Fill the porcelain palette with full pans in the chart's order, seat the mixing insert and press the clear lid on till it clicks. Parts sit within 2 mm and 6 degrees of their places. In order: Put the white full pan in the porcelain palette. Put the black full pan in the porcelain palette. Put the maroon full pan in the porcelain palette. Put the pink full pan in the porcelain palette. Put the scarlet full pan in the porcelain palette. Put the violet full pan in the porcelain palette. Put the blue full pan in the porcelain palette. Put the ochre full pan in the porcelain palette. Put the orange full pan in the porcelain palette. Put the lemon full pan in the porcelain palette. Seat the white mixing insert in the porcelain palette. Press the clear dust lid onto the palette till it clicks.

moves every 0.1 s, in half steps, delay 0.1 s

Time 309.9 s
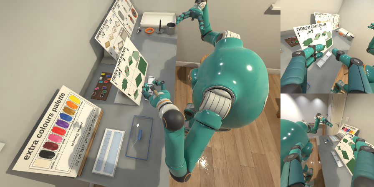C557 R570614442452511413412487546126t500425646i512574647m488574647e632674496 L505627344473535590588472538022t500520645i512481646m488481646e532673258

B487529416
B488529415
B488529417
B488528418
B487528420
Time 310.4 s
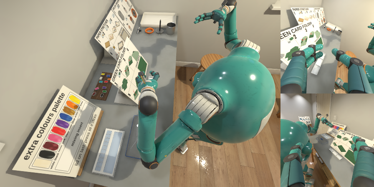C557 R593614434427511432431487572126t500425646i512574647m488574647e670674466 L501627362502535594596472508022t500520645i512481646m488481646e500673271

B488527421
B488526425
B489525427
B490523433
B490521437
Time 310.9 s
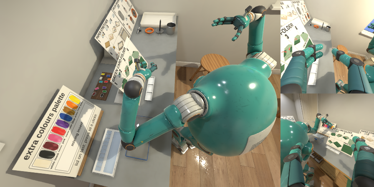C557 R612614421411511456455487588126t500425646i512574647m488574647e694674429 L503627378529535589594472480022t500520645i512481646m488481646e475673292

B491519443
B492517449
B492515455
B493513462
B495511469
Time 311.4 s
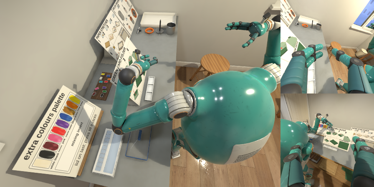C557 R623614408404511475474487596126t500425646i512574647m488574647e705674400 L507628389547535581588472461022t500520645i512481646m488481646e462673310

B496508476
B497505483
B498503491
hold
hold
